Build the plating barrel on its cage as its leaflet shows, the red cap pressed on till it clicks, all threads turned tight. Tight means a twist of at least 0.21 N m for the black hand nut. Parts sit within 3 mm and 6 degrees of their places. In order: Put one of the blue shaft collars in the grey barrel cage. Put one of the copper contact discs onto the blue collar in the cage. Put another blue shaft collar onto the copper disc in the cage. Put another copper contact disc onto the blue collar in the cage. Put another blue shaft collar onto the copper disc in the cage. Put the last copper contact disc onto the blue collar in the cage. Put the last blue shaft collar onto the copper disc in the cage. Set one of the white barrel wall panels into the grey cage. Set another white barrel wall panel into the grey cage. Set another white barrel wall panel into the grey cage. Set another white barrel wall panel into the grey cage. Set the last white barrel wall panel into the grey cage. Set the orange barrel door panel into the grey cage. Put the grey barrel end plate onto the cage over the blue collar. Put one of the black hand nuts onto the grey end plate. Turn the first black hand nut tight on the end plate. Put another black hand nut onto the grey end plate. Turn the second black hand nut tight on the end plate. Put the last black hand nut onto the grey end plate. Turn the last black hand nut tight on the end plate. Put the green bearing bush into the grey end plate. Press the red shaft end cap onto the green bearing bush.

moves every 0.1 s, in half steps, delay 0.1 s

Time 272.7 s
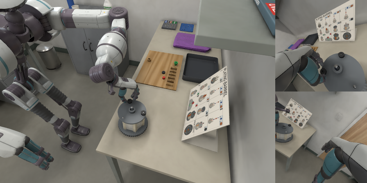C548 R413628297501600500597499475119t521486652i530630654m506630655e301647284 L487673394500600500415500447026t522466653i534420655m509419655e470601492

Lt500491500i500506500m500505500e500488497
Lt500503500i500501500m500505500
Lt501493498i499505498m500504498
Lt502480493i498511496m500510495
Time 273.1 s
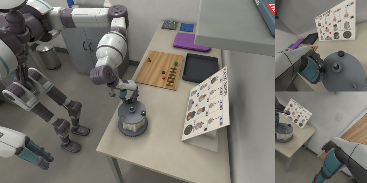C548 R413628297501600500597499475119t521486652i530630654m506630655e302647284 L487674394500600500415500447020t521464653i534423655m509424655e470599491

L500502500500508500500t504467488i497516494m499514493
L500500500500520500500t504466487i498516494m499514493
L500500500500540500500i498517494m499515493
L501500501499558501500e498480555
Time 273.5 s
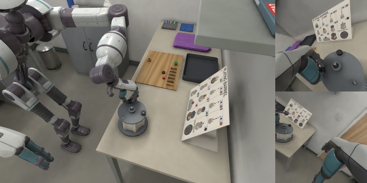C548 R413628297501600500597499475119t521486652i530630654m506630655e302647284 L487674394500600501408500462016t521461652i534424654m508425654e470599495

L501500501499576501500
L501500501497592500500e493482595
L501500501497600500500
L501500501499602501500e485496602
